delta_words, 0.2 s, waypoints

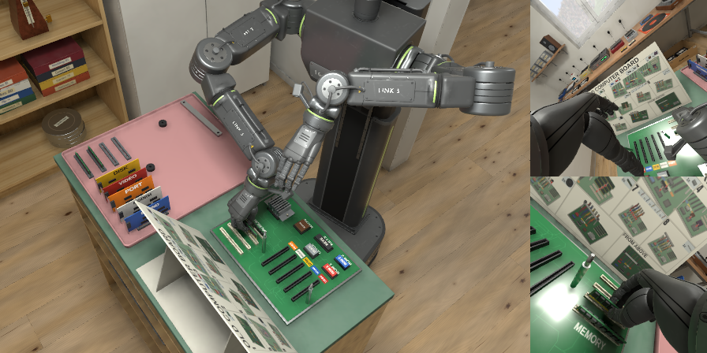R 2 1149 763, 10 99 6, -78 11 -62, 4, tips 12 30 104, 20 46 105, 5 46 106, -8 35 51, -18 34 45. L 99 872 724, 0 100 0, 61 0 80, 81, tips 13 10 103, 18 -89 104, 3 -90 105, -11 -90 102, -24 -88 86. Base. Camera 1202, 3 78 63, 100 -4 0

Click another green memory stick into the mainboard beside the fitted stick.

R down 2 away 1 tipleft 2 close 4t500505499i499498499m500497499r500500500l500500500 L right 0
